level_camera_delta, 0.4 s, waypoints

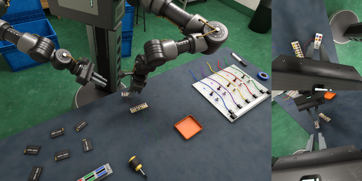R -106 620 559, 82 57 -5, -7 0 -100, 14. L 24 679 550, -26 97 0, -1 0 100, 19. Camera 1502, 6 76 64, 100 -8 0

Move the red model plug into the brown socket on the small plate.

R501500500500500500500 L569497519500449500481
